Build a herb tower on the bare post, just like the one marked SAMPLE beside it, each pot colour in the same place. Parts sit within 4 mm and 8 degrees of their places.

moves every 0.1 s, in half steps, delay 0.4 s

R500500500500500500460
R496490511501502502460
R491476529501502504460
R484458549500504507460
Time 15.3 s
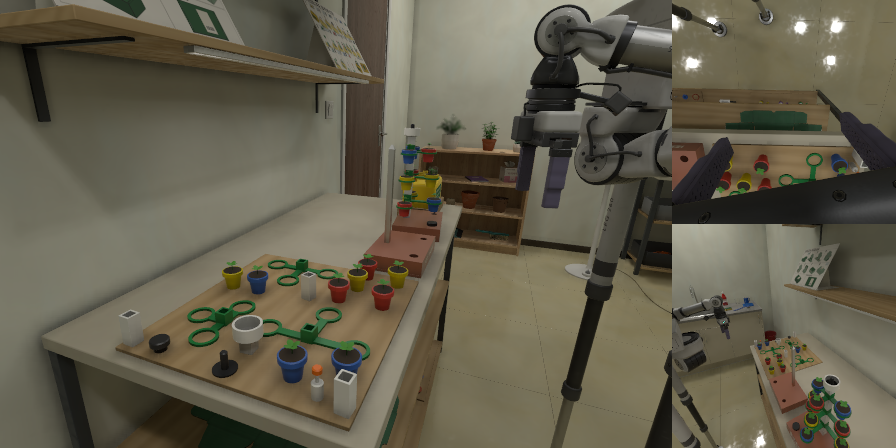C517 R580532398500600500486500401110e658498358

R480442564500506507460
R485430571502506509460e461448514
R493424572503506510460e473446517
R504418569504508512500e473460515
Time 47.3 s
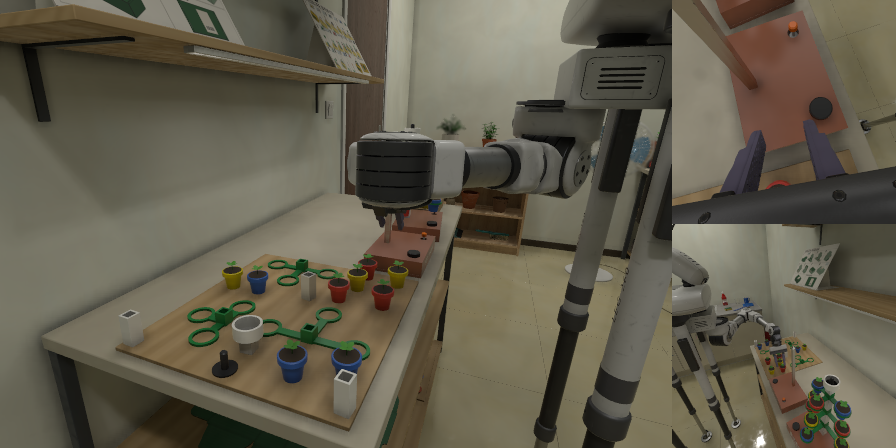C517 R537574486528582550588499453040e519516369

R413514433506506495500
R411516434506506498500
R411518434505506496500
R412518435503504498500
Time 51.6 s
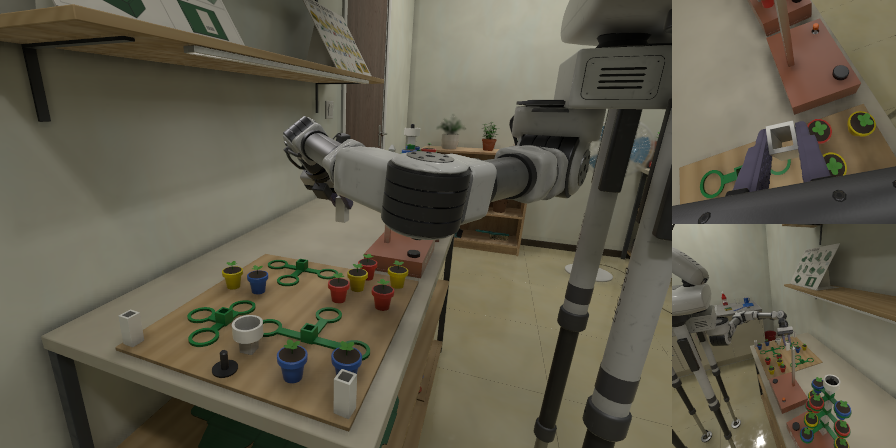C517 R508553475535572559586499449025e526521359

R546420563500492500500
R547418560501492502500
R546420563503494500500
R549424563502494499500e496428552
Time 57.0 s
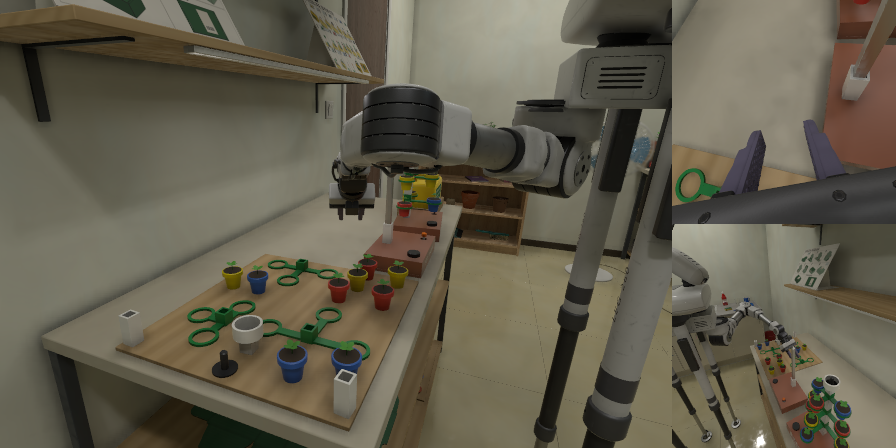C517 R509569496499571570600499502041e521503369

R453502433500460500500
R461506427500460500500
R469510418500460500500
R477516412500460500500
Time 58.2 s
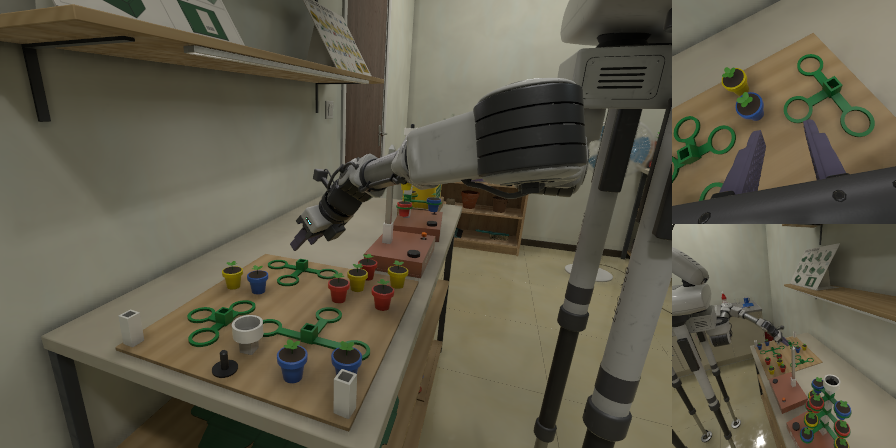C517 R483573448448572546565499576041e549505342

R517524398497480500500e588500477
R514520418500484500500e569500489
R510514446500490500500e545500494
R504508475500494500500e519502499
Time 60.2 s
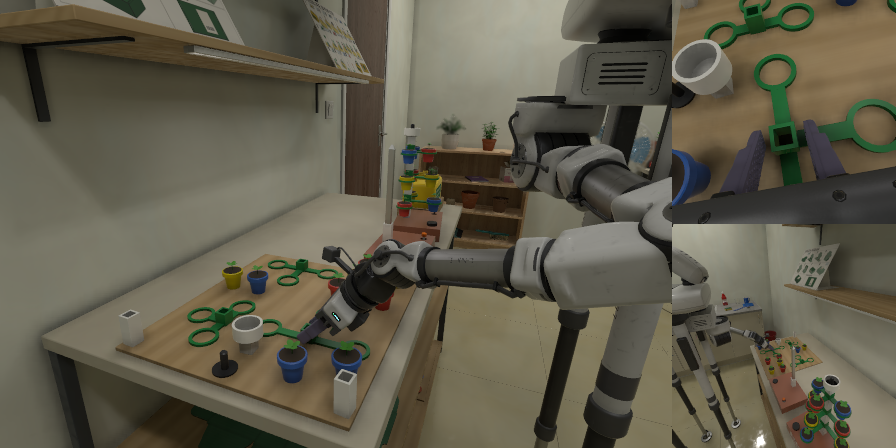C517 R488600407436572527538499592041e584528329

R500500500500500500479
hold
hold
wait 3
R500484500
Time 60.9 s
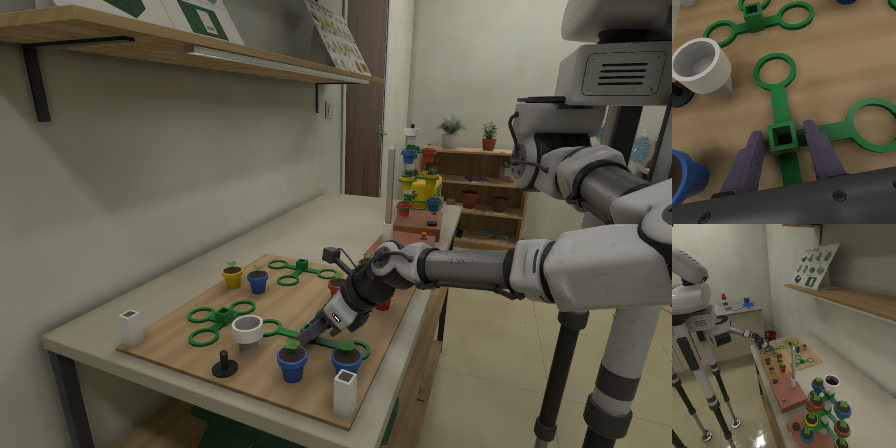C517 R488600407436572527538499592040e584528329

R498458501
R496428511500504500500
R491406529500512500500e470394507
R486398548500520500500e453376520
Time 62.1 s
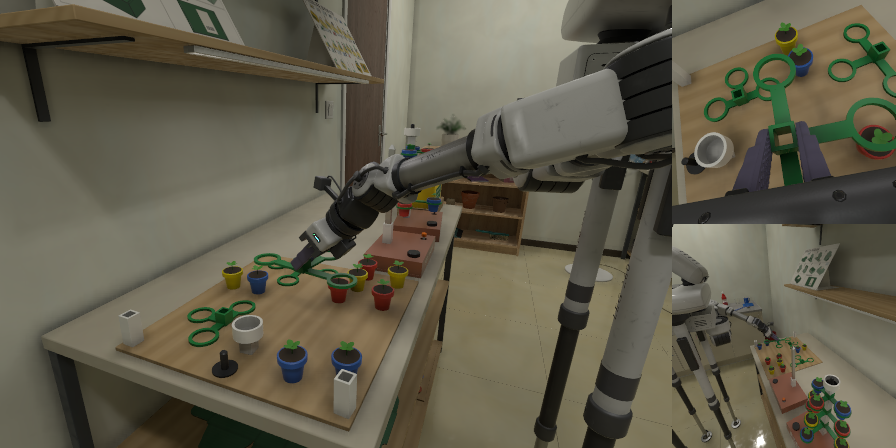C517 R484569425444572540558499582025e570493335

R538442601501538502500
R549446600501538502500
R556450600500540500500
R563452595502540499500
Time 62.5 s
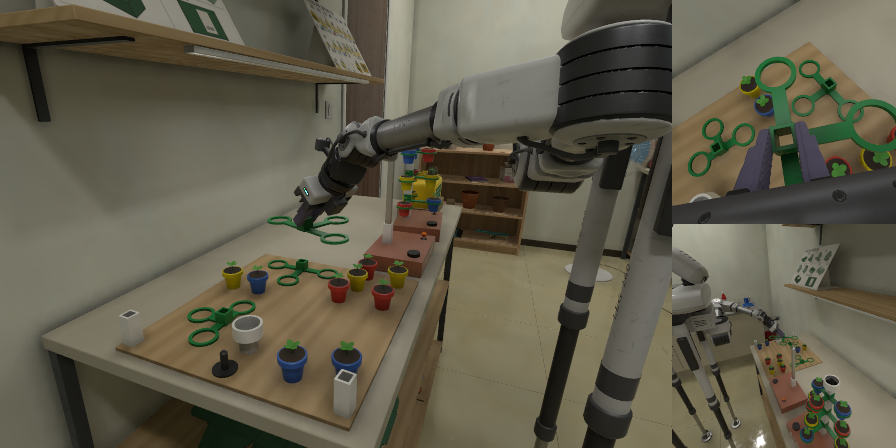C517 R485554445455572552575499566024e560493339

R568452592502540499500
R571450589502538499500
R573448588500538500500
R573448585500538500500
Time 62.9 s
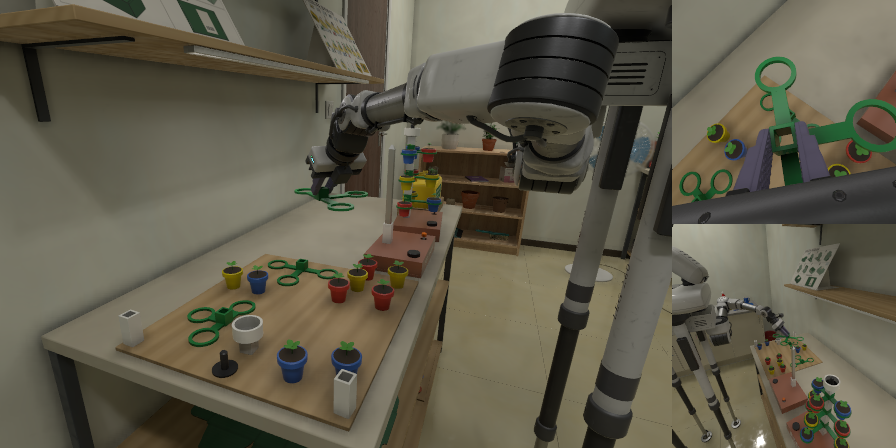C517 R495543465470572562590500543024e549491346

R573446583500538500500
R575446581500540500500
R575446581500540500500
R578450582502540499500
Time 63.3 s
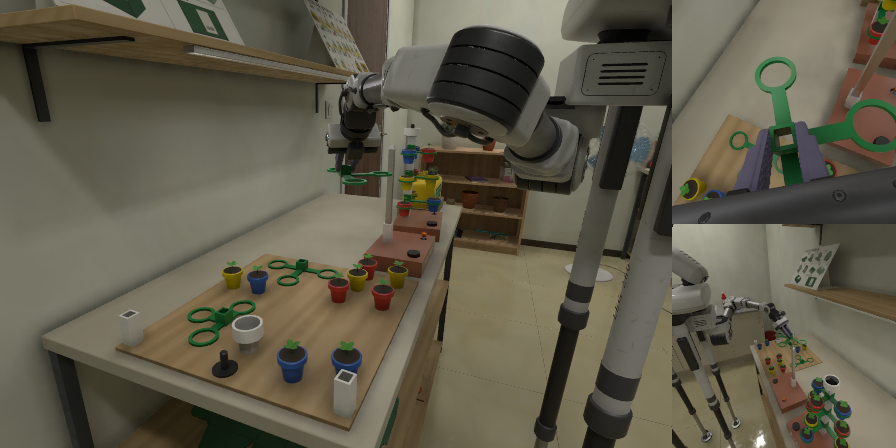C517 R509533483489572568599499517024e537492355

R579458583502538499500
R573476575502534499500
R561494562500528500500
R540504540500518500500
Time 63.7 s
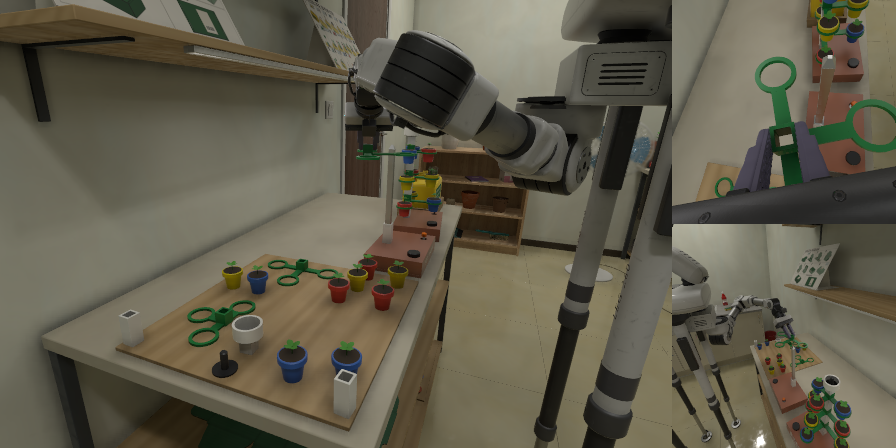C517 R526521502510572568599499486024e522490374

R517504520
R504500505502502499500
hold
hold
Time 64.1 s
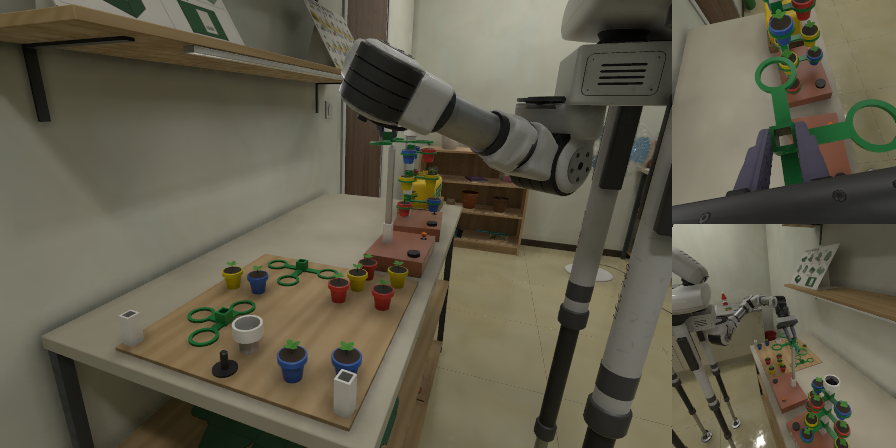C517 R539516515524572565594499466024e515490388

R499512498503500500500
R499524498504500499500
R499532498
R500538500
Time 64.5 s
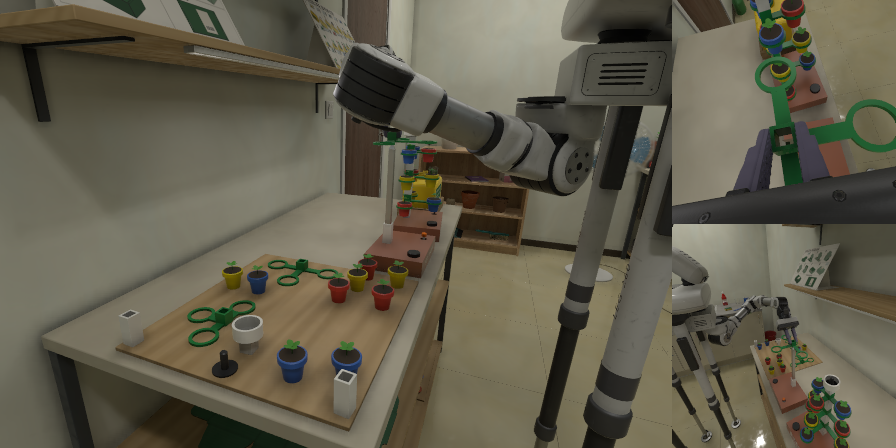C517 R541517517527572564593499462024e514491391

R500556500
R500574500
R500590500
R500602500
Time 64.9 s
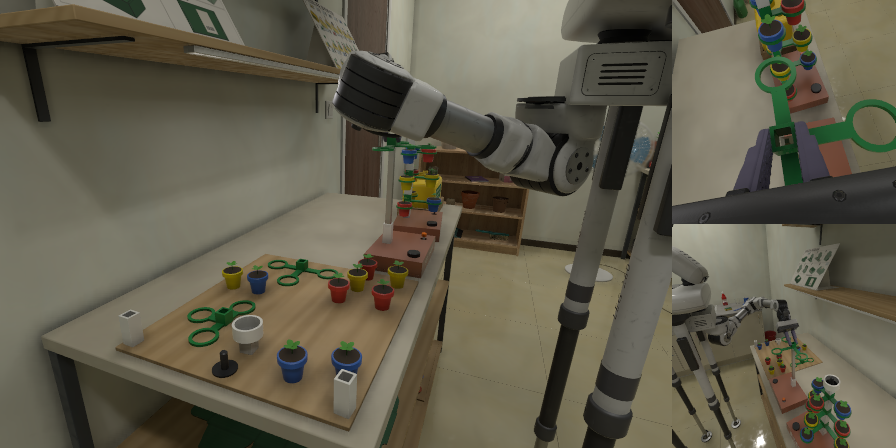C517 R541521517527570566593499462024e513493390

R500606500
R500608500
R499606498
R499604498
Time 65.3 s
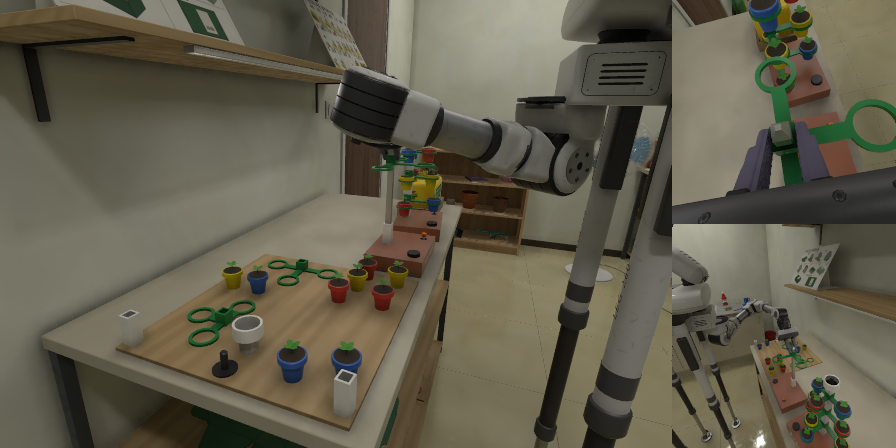C517 R541535517527570566593499462024e512498389

R499594498
R500580500e493522515
R500558500
R499536498
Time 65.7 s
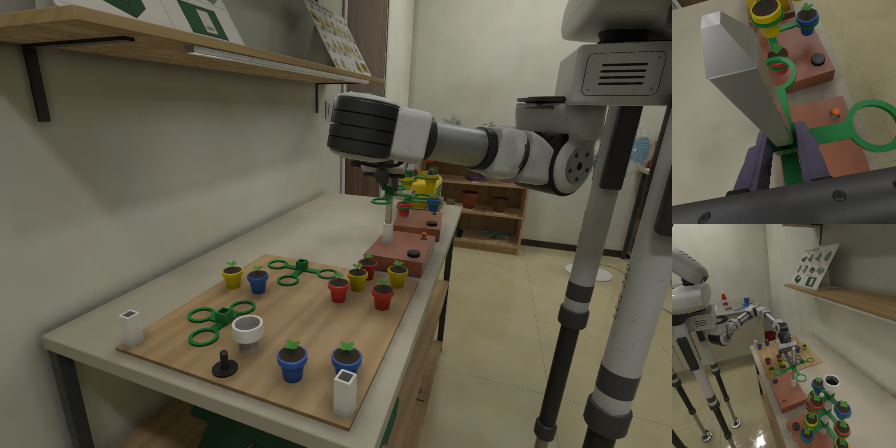C517 R541556517528570566593499462024e510506390

R499516498
hold
hold
R500500500
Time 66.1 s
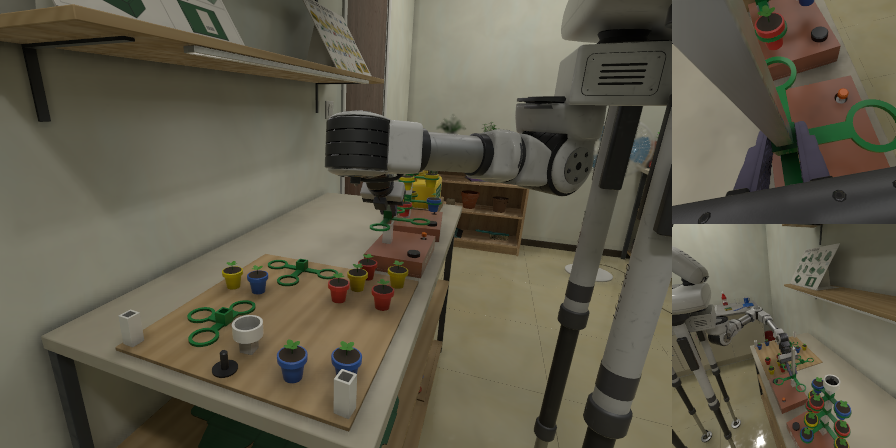C517 R541574517528570566593499462024e509512392

hold
hold
hold
R500500500500500500538
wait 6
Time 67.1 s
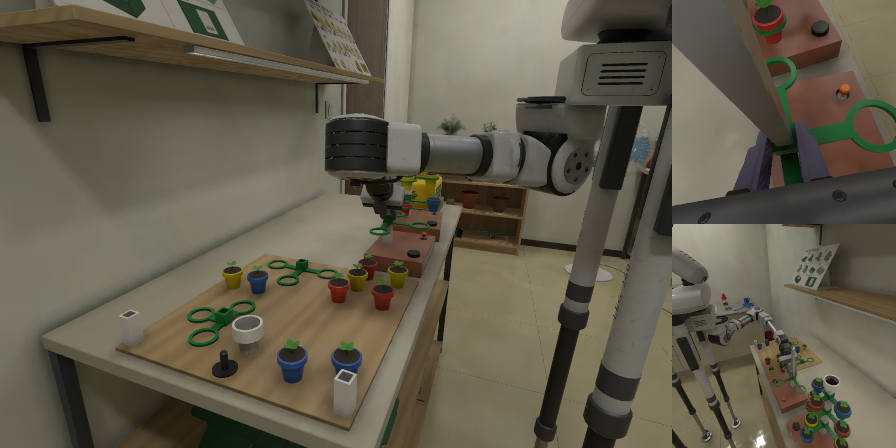C517 R541575517527570566593499462024e509513392

hold
R497492492
R489474476
R479464451496498501500
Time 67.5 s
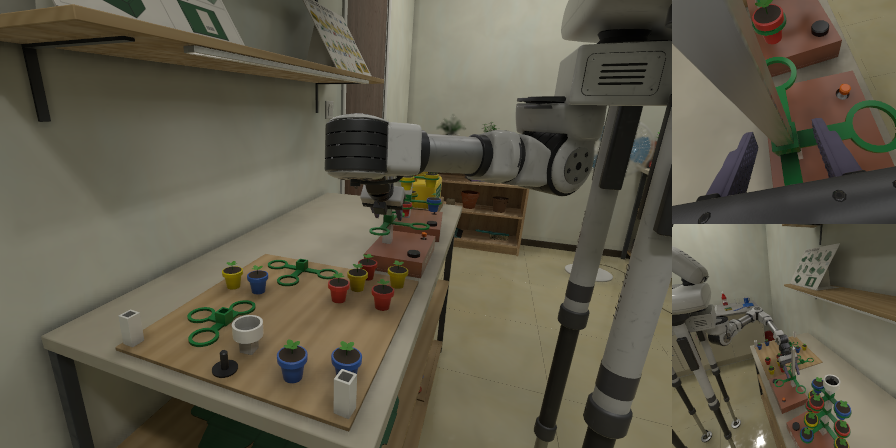C517 R541575517527570566593499462062e509513392

R467470422490496503500
R459484401485496506500
R455496392483498507500
R455506389480498507500
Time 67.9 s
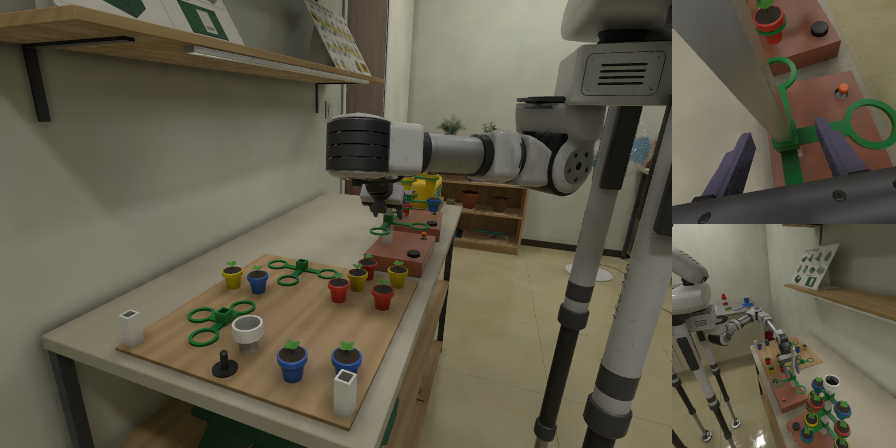C517 R540573515527570566593499462062e510512389

R454512387482498506500
R453514386482498506500
R453514386482498506500
R454514387480498507500
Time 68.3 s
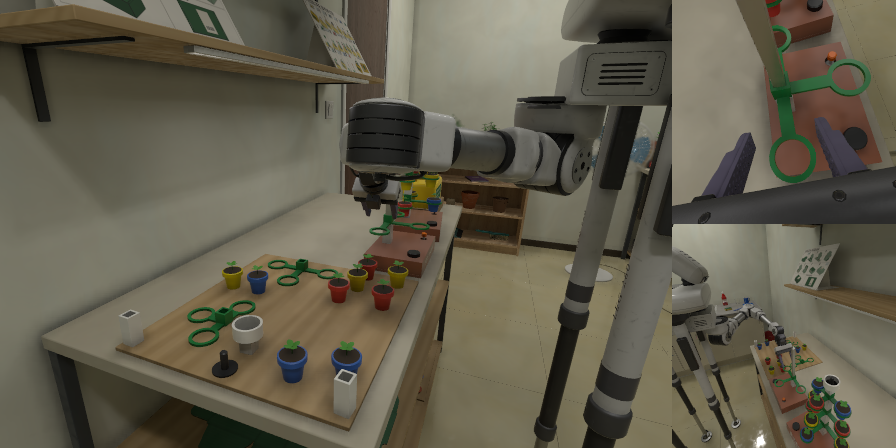C517 R532569497523577560594500465062e518507373

R454516387480496507500
R453518386479496508500
R453518386478496507500
R453518386478498507500
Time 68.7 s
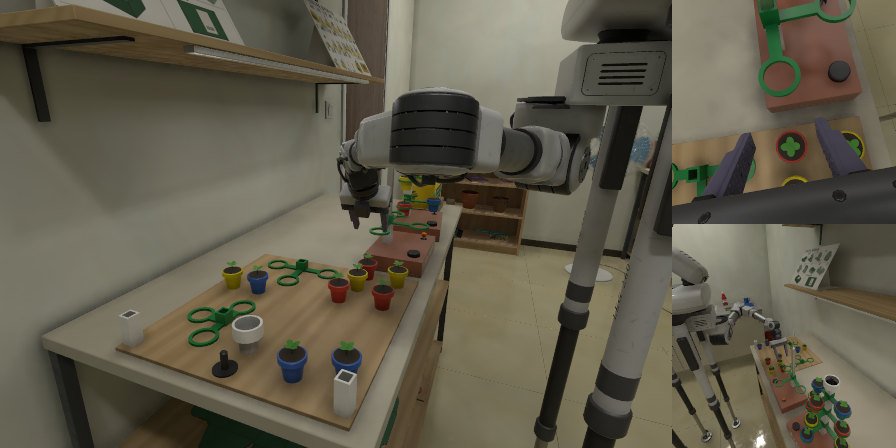C517 R523571474518584550594499466062e530505357

R454516387478498507500
R453516386478496507500
R453514386478496507500
R453514386480496507500
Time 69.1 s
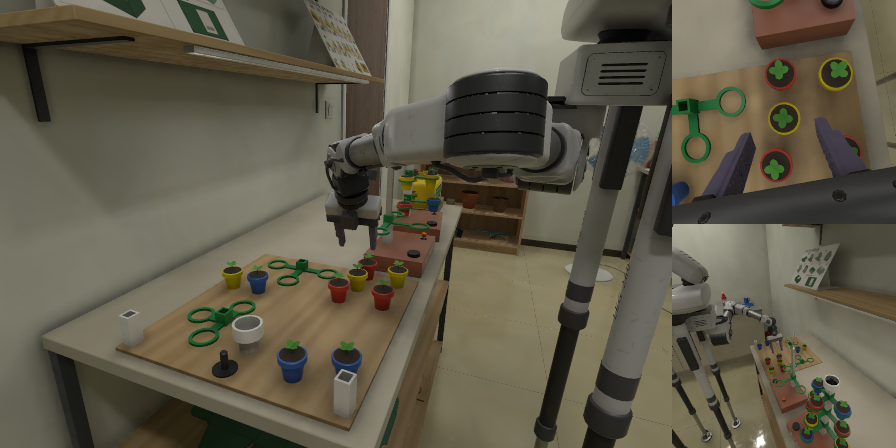C517 R513574451513592538595500469062e541501348

R453512386480498507500
R454512387479498505500
R454514387479498505500
R455516389482496506500
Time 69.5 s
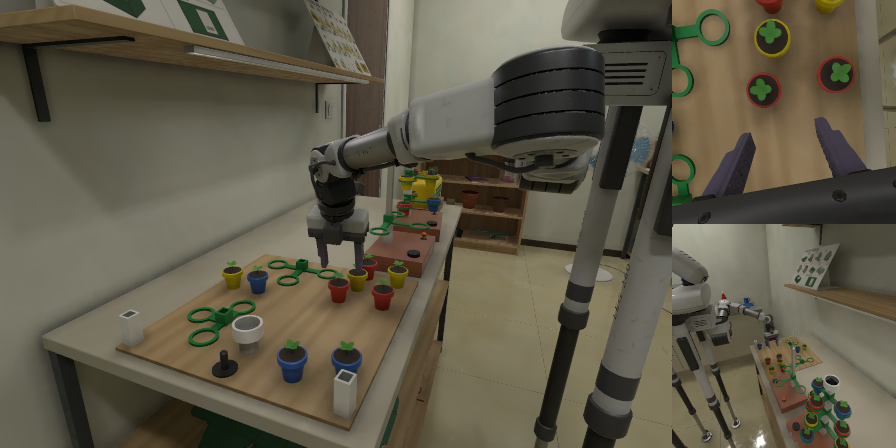C517 R504578428508597524596500471062e550497343

R455518389484496505500
R457518398485498503500
R465516416490498503500
R476512441492498503500
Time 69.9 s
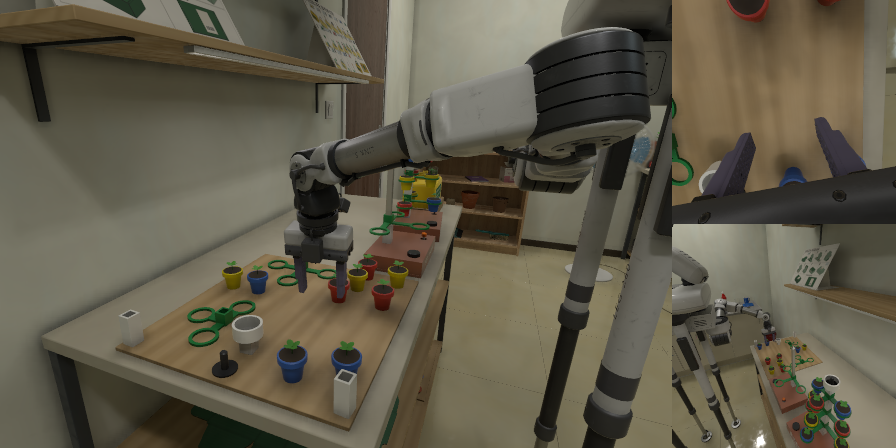C517 R494580405503599511596500472062e556495340

R489506468
R496502491
hold
hold
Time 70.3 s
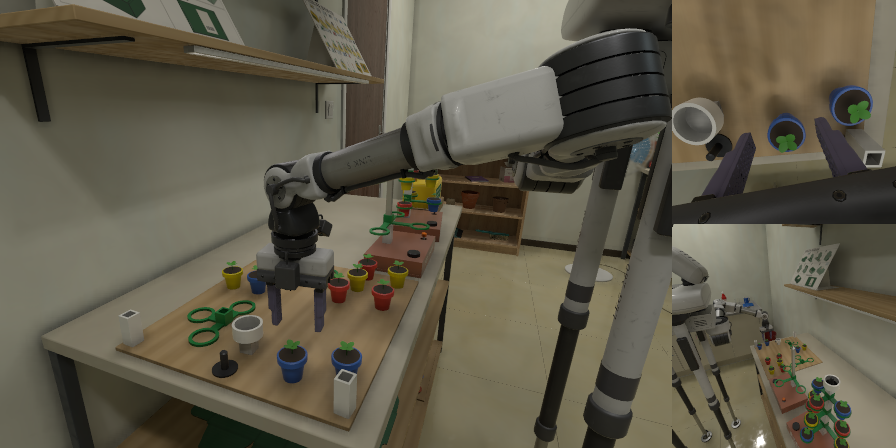C517 R486584385501600502597500474062e559496339

hold
R501520502
R501542502
R501554502
R501548502
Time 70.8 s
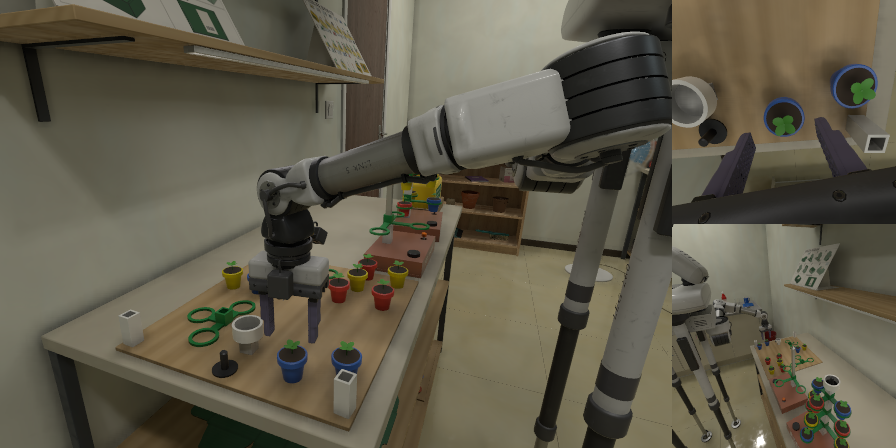C517 R484585381500600500597500475062e559496339

R501530502
hold
hold
hold
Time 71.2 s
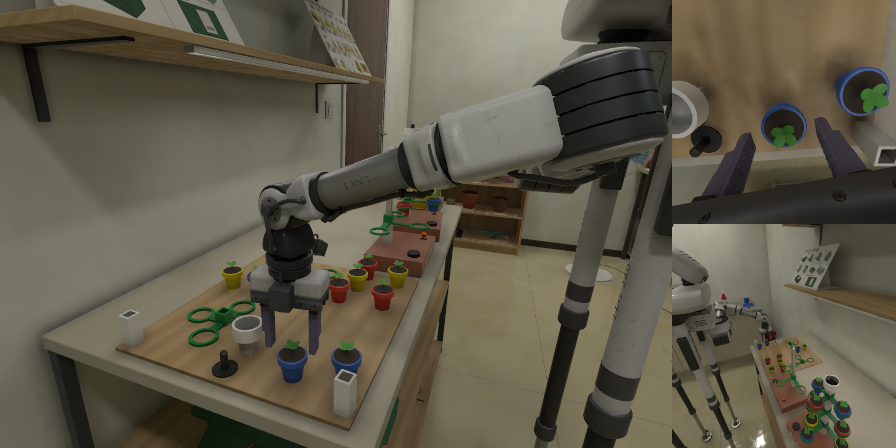C517 R484592381500600500597500475062e557501338

R500500500500500500484
hold
hold
hold
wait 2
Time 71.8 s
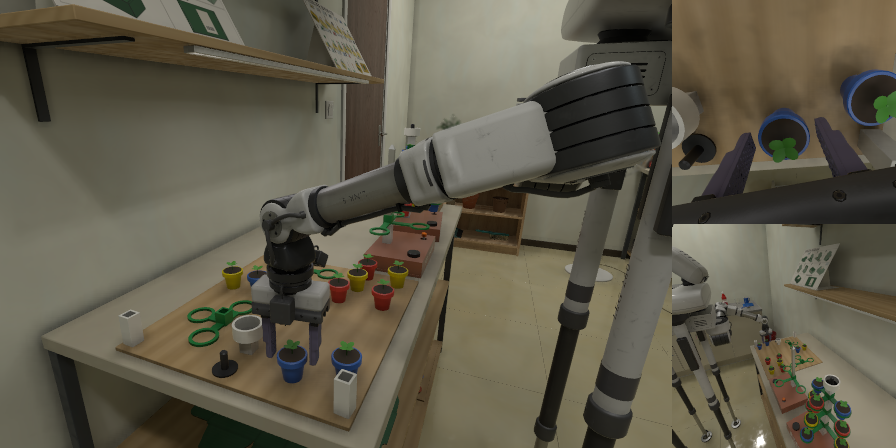C517 R484595381500600500597500475062e557502338

R500486500
R500462503
R508446521500504500500
R523446555500510500500
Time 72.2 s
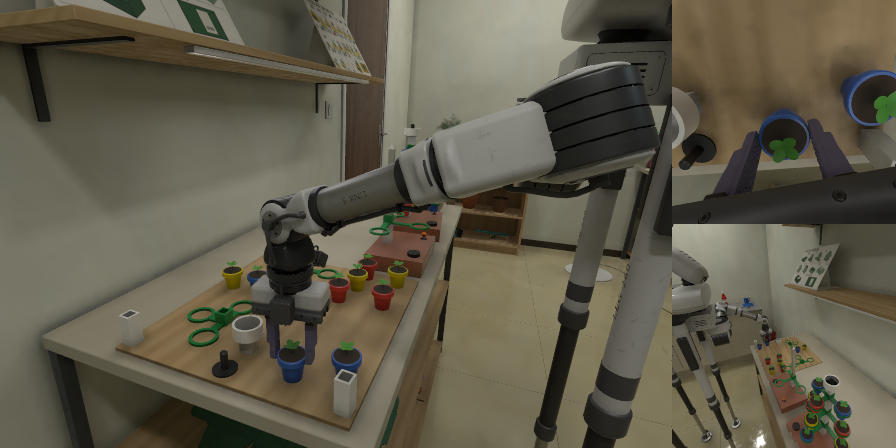C517 R484595381500600500597500475049e557502338

R538454581500516500500
R545464598500518500500
R547470604502518499500e480498510
R548472606502518499500e472506513
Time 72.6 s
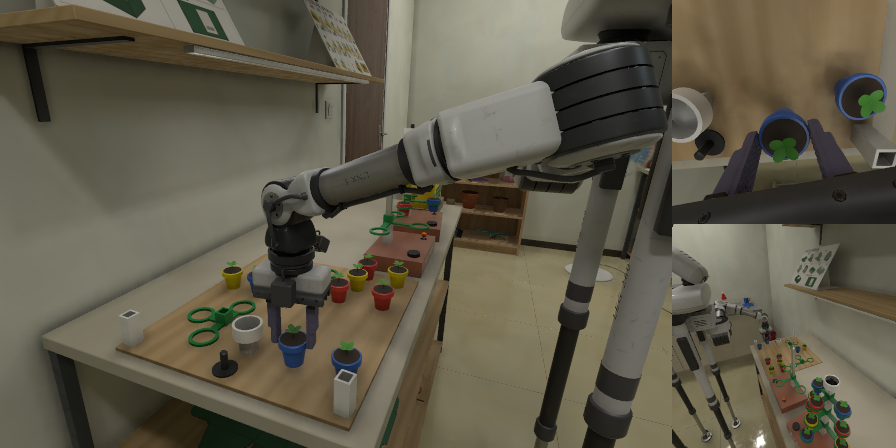C517 R486587384500600500596500473049e558498339

R550476605500516500500e466502518
R551478606500516500500e457488529
R553478605500518500500e452490533
R554480604502518499500e445514533
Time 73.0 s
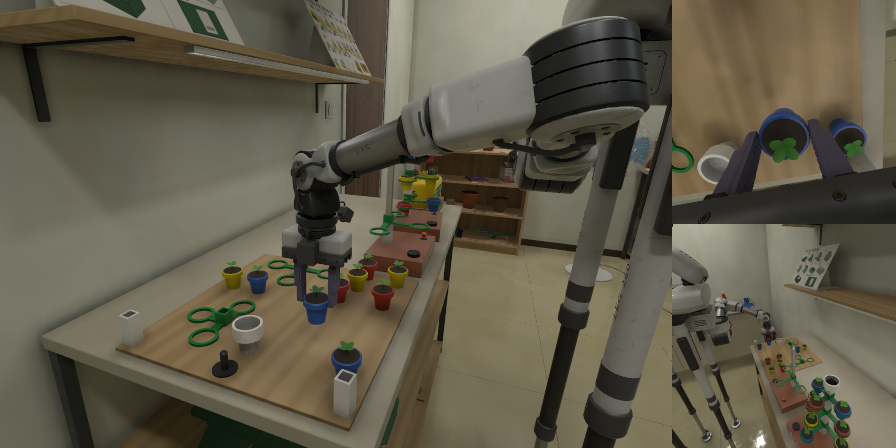C517 R495580404500600500592500462049e555493341

R557482604502518499500e439522538
R559482603502518499500e435510550
R560482602500520500500
R562482601500522500500
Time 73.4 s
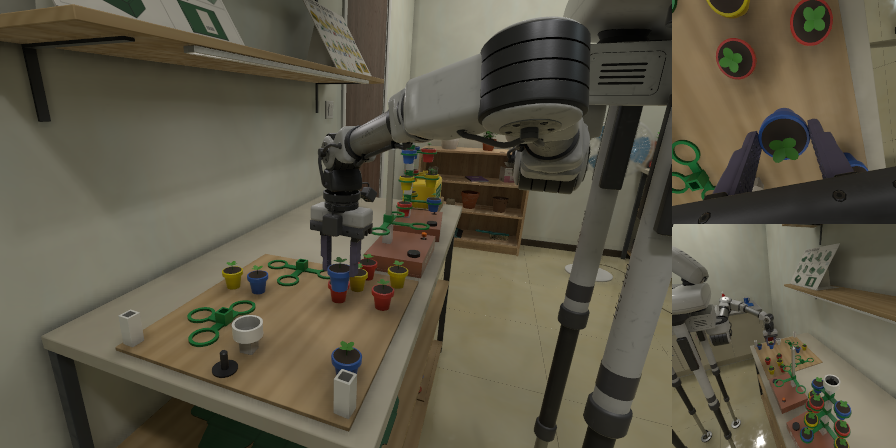C517 R506575425499600500587501451049e547492347

R564484600500522500500
R567486597502522499500
R569486596502522499500
R571486597500524500500
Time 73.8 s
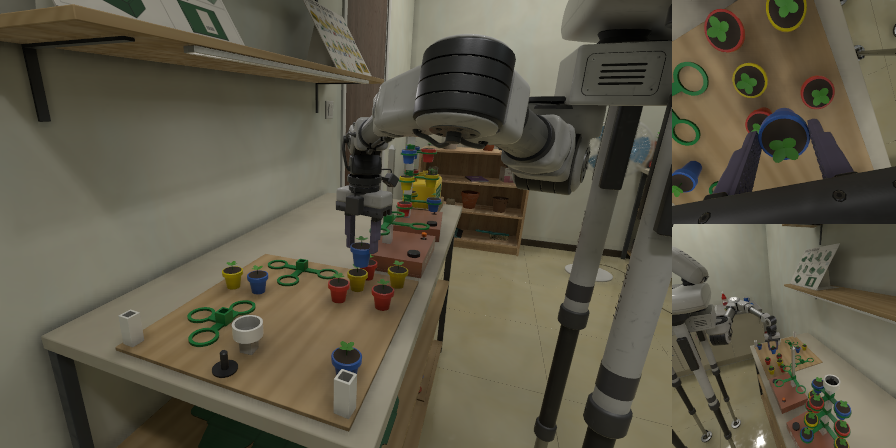C517 R518572446499600500580500439049e534493357

R571484597500524500500e439524612
R571484597502524499500e446532619
R569486596502522499500e459518623
R569488596500522500500
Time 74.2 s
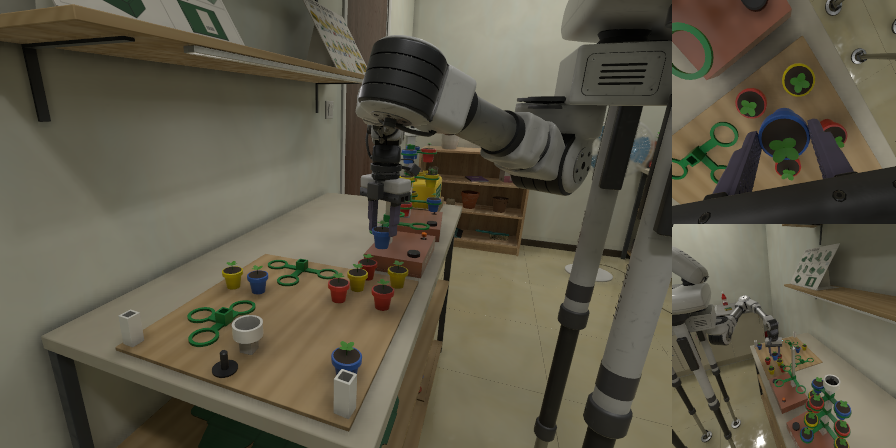C517 R531569465499600500569500428049e521491375

R569492596500522500500
R569496596500522500500
R561504586502520499500
R549510570502516499500
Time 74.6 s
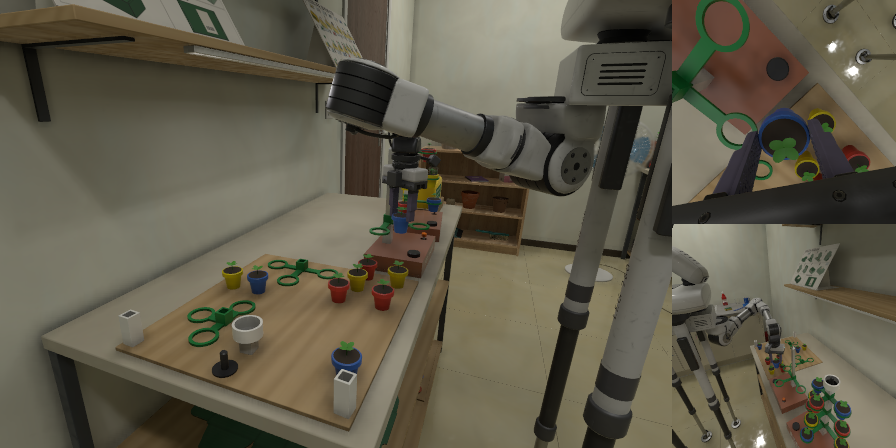C517 R546566485499600500556500417049e510494399

R530510545502510499500
R514504522
R504502505501502502500
hold
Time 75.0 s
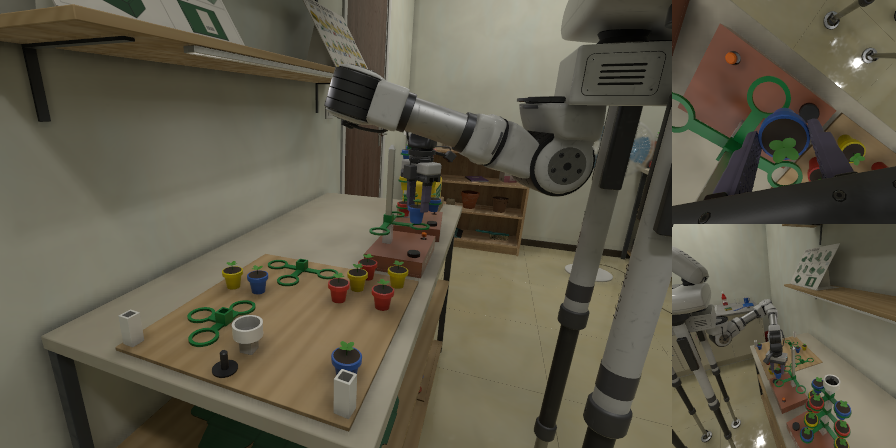C517 R559566503500600500543500410049e509493426

hold
R499514498
R499530498
R499538498
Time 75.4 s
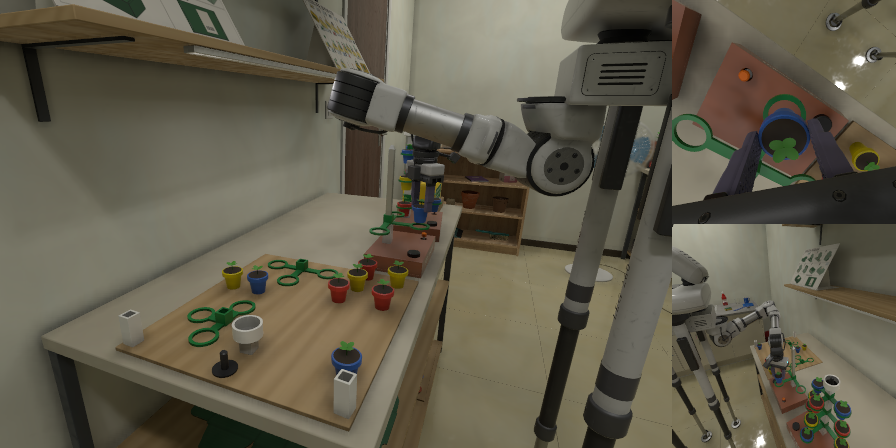C517 R562567507499600500540501408049e510494435

R500538500
R500536500
R500534500
R500522500
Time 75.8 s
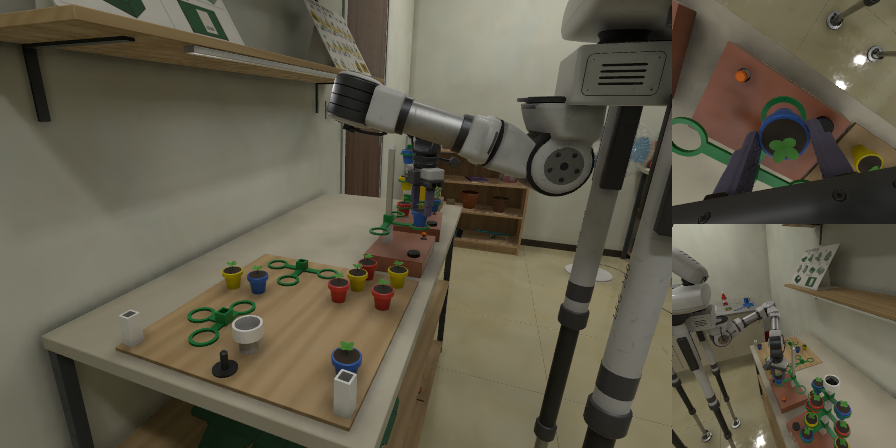C517 R562571507499600500540501408049e510495435

hold
hold
hold
R500498500498500501514
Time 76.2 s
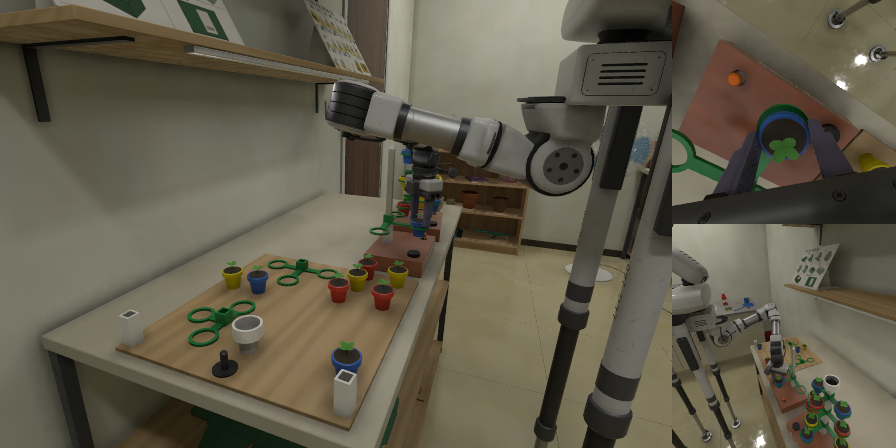C517 R562578507499600500540501408049e509499436

hold
R500500500
hold
R499486498
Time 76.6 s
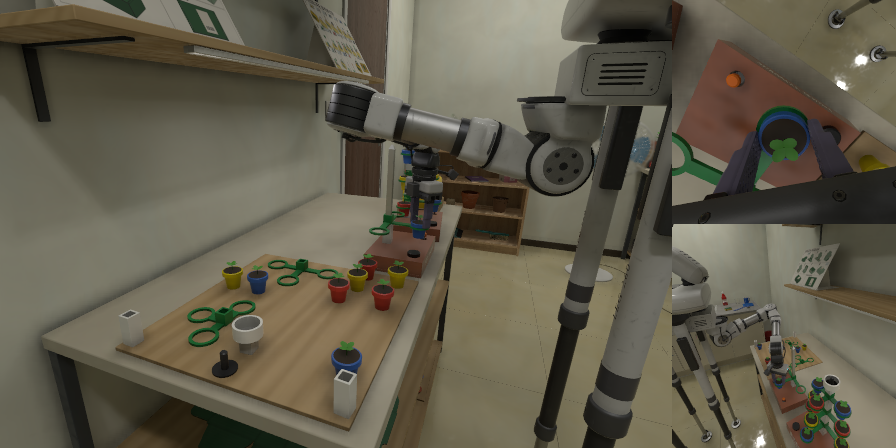C517 R562578507499600500540500408048e509499437

R500458500502498499500
R492438489
R480434470500502500500
R458448446
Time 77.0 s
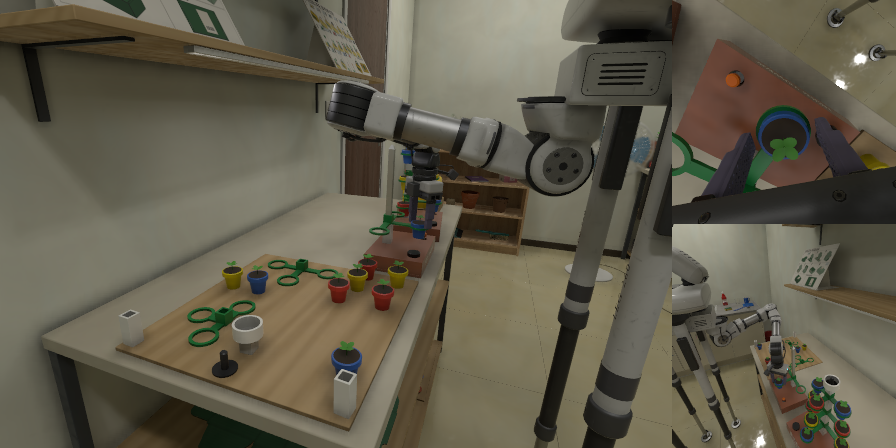C517 R562578507499600500540500408063e509499437

R438470429499506498500
R419492421
R410506422500506500500
R408520426
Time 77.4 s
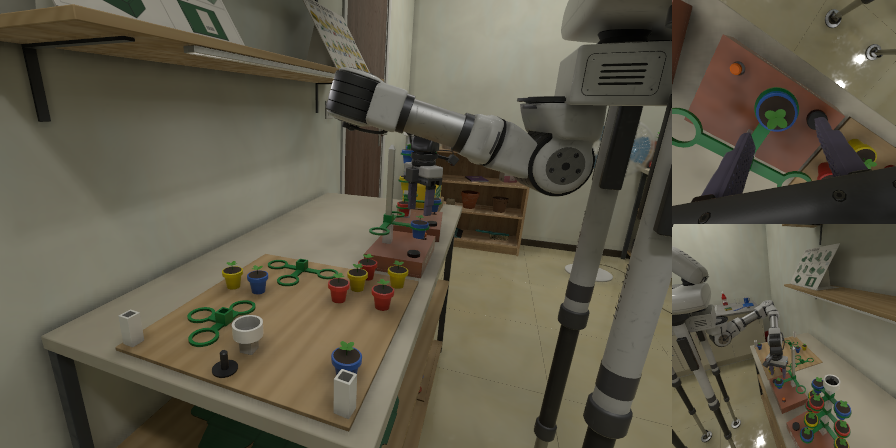C517 R559566503499600500540501408063e509494431

R408532433500504500500
R414550441499504498500
R423568450500504500500
R440576460498504501500
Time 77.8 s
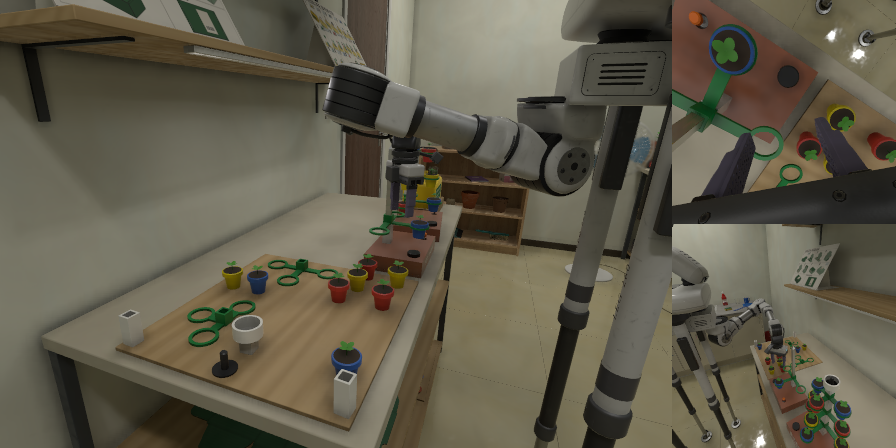C517 R540566486499600501536501407063e509496401

R463570473
R480550487498502501500
R495524496
R500506500
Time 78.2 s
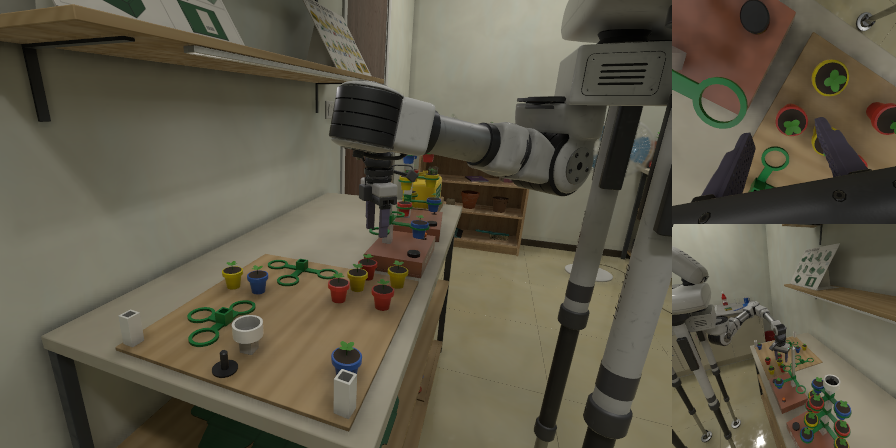C517 R526576476500600501534501406063e511502389

hold
hold
R500520500
R500540500
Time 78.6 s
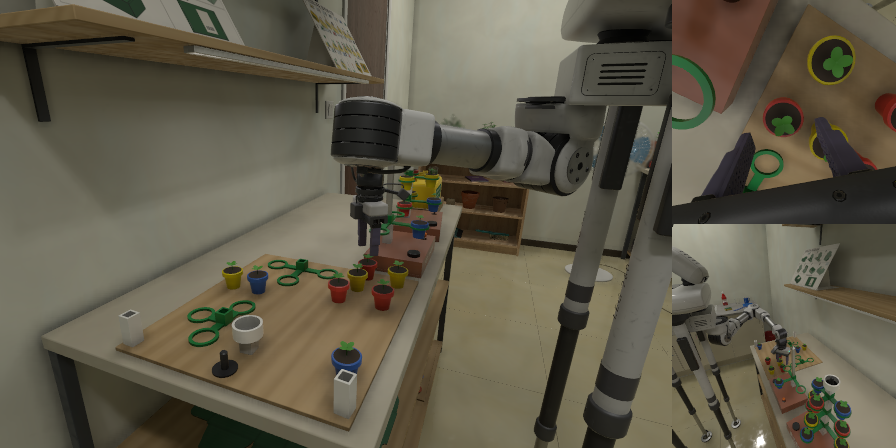C517 R522585474500600500533500406063e511507386

R501552502
R501548502
R500530500
hold
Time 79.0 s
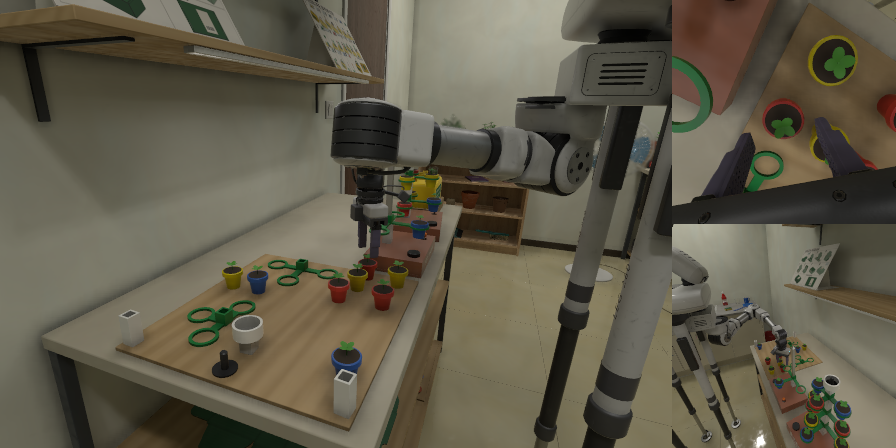C517 R522588474500600500533500406063e511509387

hold
hold
R500500500502500499484
hold
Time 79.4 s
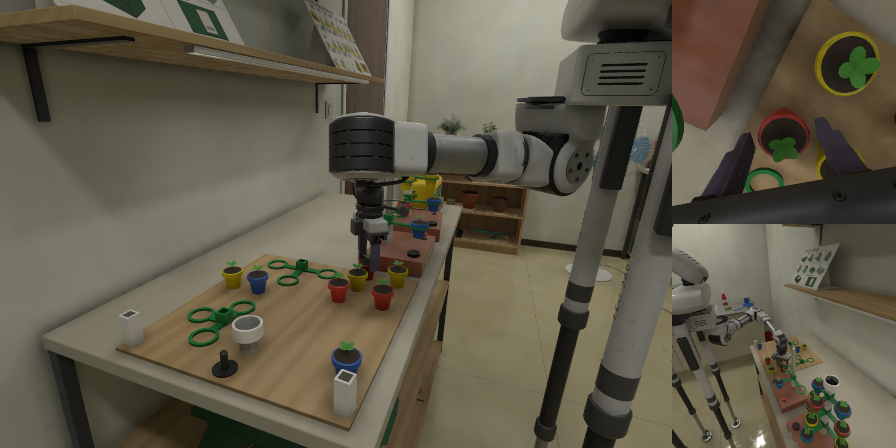C517 R522595474500600500533500406063e510512388

R500500500500500500500
hold
hold
hold
R500486500
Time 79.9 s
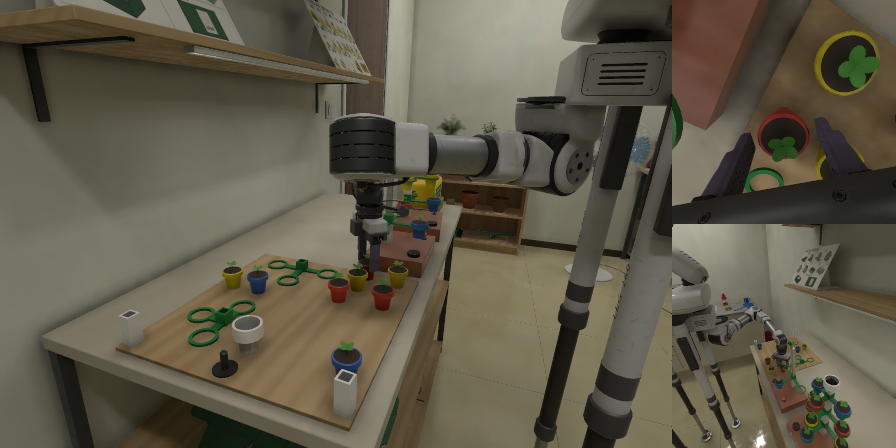C517 R522595474500600501533500406063e510512387

R500460500500498500500
R499430506500496500500
R501408512
R502396523500496500500e504454512
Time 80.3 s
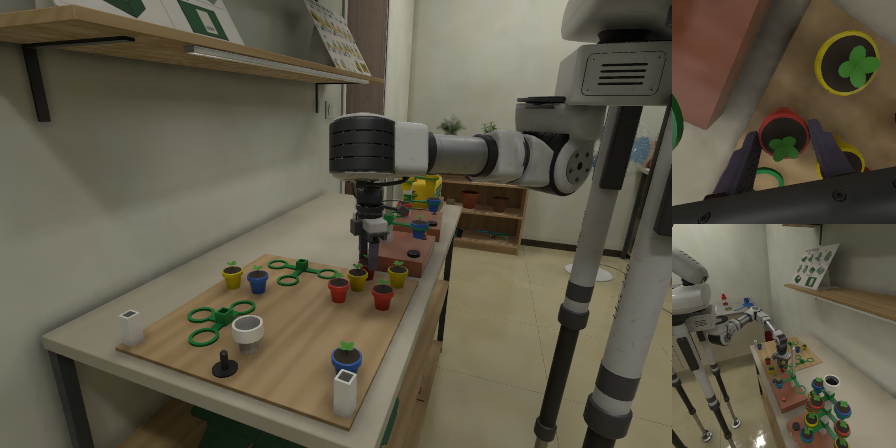C517 R522595474500600500533500406049e510512387

R506396535500494500500
R518416554500494500500
R535444574500494500500
R541476579500494500500
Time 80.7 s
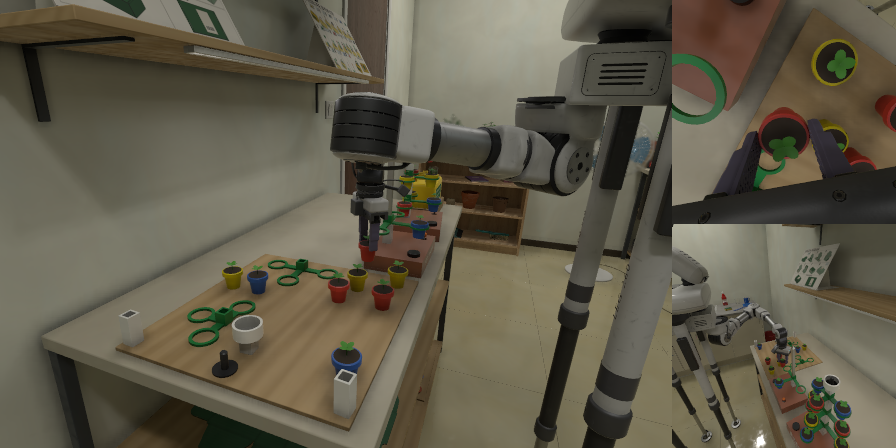C517 R523577476500600500535500406049e512503387

R537504567
R524516542500498500500
R511512519
hold
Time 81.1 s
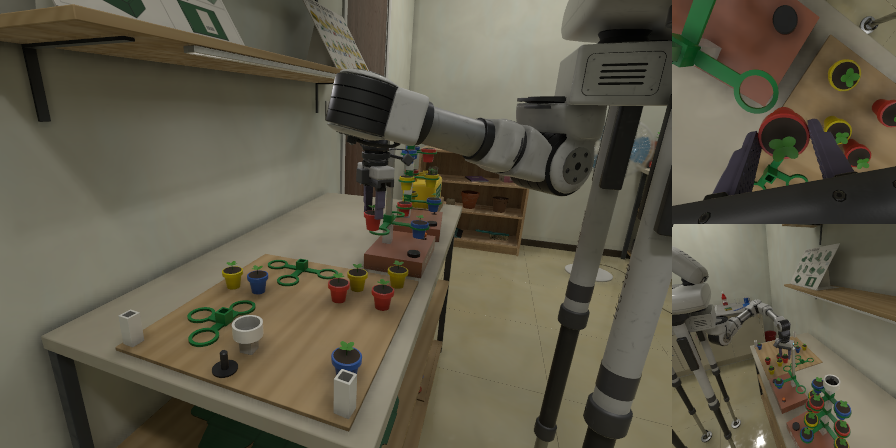C517 R527565487500600500539500408049e510498396

hold
hold
R500514500
R500530500
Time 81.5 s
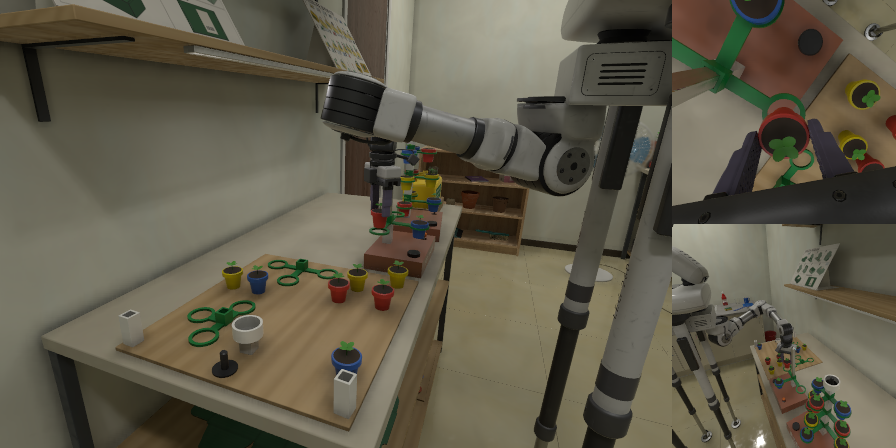C517 R531567495500600500540500408049e508497408

R500540500
R500540500
R500536497
R500530500
R500518500
